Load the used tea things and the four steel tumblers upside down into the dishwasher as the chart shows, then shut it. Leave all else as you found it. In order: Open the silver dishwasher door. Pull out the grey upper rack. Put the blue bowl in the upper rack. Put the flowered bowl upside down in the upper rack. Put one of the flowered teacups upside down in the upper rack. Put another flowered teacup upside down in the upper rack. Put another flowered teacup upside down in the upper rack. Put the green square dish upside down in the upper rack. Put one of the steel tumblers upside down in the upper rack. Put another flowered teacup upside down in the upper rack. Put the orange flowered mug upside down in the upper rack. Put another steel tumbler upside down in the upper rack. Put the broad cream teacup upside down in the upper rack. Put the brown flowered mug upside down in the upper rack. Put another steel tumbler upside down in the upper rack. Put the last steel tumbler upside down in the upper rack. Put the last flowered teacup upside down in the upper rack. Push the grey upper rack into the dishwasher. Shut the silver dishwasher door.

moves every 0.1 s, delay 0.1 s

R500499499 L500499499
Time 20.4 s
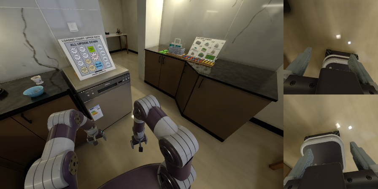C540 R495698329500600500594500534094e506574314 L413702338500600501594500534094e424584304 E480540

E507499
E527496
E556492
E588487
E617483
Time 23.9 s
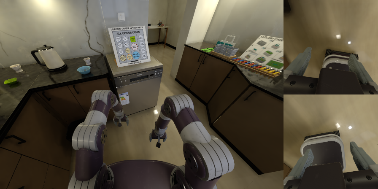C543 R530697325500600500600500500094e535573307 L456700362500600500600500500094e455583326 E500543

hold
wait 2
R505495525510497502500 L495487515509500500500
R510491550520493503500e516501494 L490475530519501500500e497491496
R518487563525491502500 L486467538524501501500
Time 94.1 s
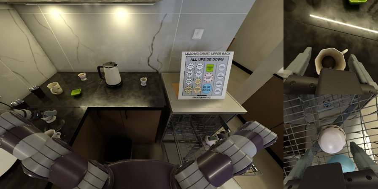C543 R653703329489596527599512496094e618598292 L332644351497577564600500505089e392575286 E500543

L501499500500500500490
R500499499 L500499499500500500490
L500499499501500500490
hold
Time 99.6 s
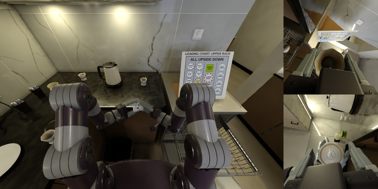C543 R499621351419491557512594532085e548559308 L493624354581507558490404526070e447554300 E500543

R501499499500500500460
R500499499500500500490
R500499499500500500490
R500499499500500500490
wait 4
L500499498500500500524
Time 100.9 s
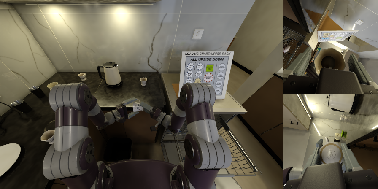C543 R499621351419491557512594532053e548559307 L493624353581507558490404526094e448554300 E500543

R529513492503500493500 L470497482503501501500
R543524490506500486500 L456495482509503504500
R549534493508500479500 L453495494518505509500
R553538494508500475500 L453496505523506514500
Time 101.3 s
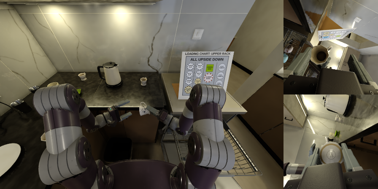C543 R513628349418499557525589538053e557561308 L479623348582506557495402518094e440554298 E500543

R557537490507501474500 L452497507525507517500
R558533484505501475500 L449497502524507519500
R560531481503500476500 L445498497523507520500
R560530483501500478500 L442498493522507521500
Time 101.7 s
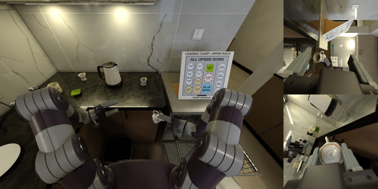C543 R533642345421519559551573545053e576563303 L461622350586507551516402487094e427556295 E500543

R561531486500501479500 L438499490521507522500
R562531490499501480500 L436500486519507523500
R562531494499500481500 L435501482516506524500
R563533499498500482500 L434501478515506524500
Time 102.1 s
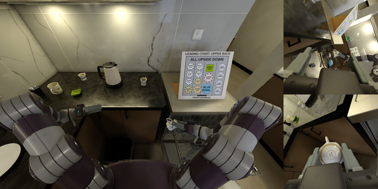C543 R563656339432543559572552545053e589564294 L432622345586522546544423454094e417557290 E500543

R562534504497501482500 L434500475513506524500
R562535509497501483500 L435501473511506523500
R561535513496501484500 L436501471509506523500
R560535517496501484500 L437501469508505522500
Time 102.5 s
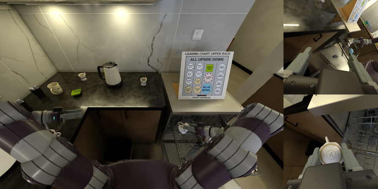C543 R588671341444560557582536544053e599571293 L405622335579542544561451437094e408559283 E500543

R559535519496501484500 L437501466507505522500
R555538521496501486500 L438502464505505521500
R549541524496501488500 L439502463504505521500
R537545527497501490500 L440501460504505520500
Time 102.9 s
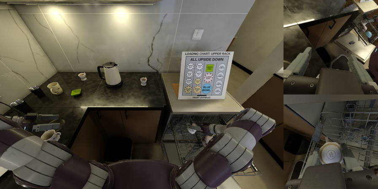C543 R612687350457573553588522542053e607584297 L378623320567560543567477429094e400562276 E500543

R522547528 L442501459503504520500
R510545526500502496500 L453510466502503518500
R503538521 L477523483501502513500
R501526514 L493525496500502508500
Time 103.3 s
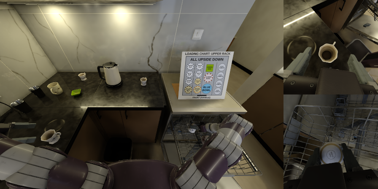C543 R620705361462577552590516541053e610604305 L357626306552574543566497425094e392568269 E500543

R501512507 L500513500
R501502502500500500500
hold
hold
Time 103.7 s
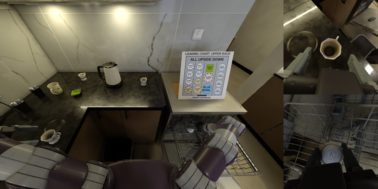C543 R620710364463577552590516541053e610611307 L357631306549576542565499424094e392568269 E500543

hold
R500500499501500500500
R499502499502500500500
R499504498502501501500
R500505498502501501500
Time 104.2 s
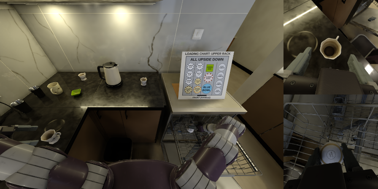C543 R620711364463576553590515541053e610612307 L357631306549576542565499424094e392568269 E500543

R500505499
R500504500
R500504500
R500505499
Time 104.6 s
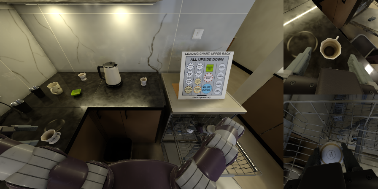C543 R620713364463575555590515540053e610614306 L357631306549576542565499424094e392568269 E500543

R500505499
R500505499
R500505499
R500499499
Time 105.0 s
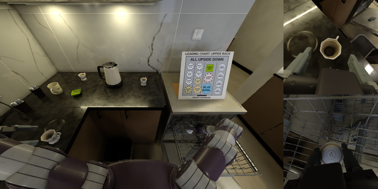C543 R620715363463575555590515540053e610617306 L357631306549576542565499424094e392568269 E500543

hold
hold
hold
hold
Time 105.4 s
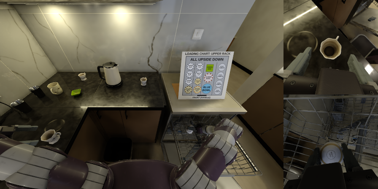C543 R620716363463575555590515540053e610616306 L357631306549576542565499424094e392568269 E500543

hold
R500499500500500500516
hold
hold
R502496497 L506506503
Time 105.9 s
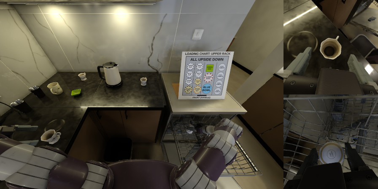C543 R620716364463575554590515540069e610617306 L357631306549576542565499424094e392568269 E500543

R504491493 L514516509
R507484490 L517522513500500501500
R508479487 L517523513
R509475486 L514520511
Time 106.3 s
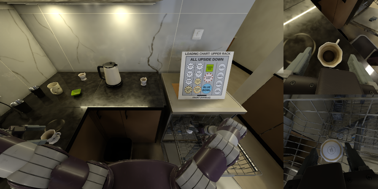C543 R621712361463575555590515540069e611613305 L361637309549576542565500424094e394567271 E500543

R508474487 L510516508500499500460
R506480490 L507510505500499500460
R503490495 L503504501500500501460
L501502500500500500490
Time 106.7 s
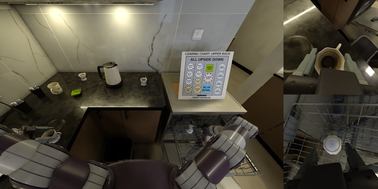C543 R625703356463575555590515540069e613604301 L366644313548577542566500425068e395567273 E500543

L501502500500500500490
L501502500500500500490
hold
hold
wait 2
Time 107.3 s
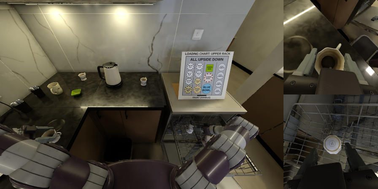C543 R625702356463575554590515540069e613604301 L366644313548577542565500424067e396566273 E500543

R489483497501500503500 L503484502500500499500
R476467494501500506500 L508468505501500497500
R463461490500500510500 L524466516501499492500
R453465487500499513503 L543478528500499486500
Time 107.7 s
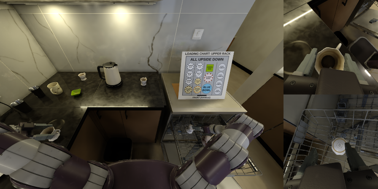C543 R618694354459573555589520540069e611597300 L369636315550576542566499425067e398564273 E500543

R448466486500499514500 L555487535499499482500
R447466486500499515500 L558491534499499481500
R446466486499499516500 L560492531499498480500
R447467487499499516506 L560492529498498480500
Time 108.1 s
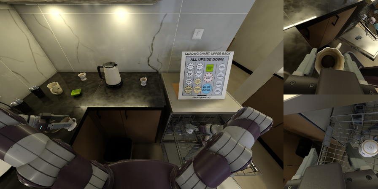C543 R597680348446564555584537540072e605583298 L392631329566562542565481426067e405560279 E500543

R446466489498499517500 L561492527497498479500
R446466491498499517500 L562492525496498479500
R445467493498499517500 L563492522494498479500
R446467494497499518505 L563491519493498478500
